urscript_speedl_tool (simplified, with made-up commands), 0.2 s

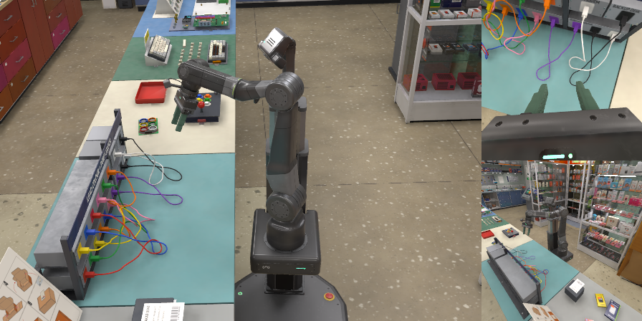R -268 955 1729, -39 91 -15, -35 0 94, 50. Base. Camera 1228, -2 54 84, 100 3 0

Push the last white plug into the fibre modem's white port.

halt
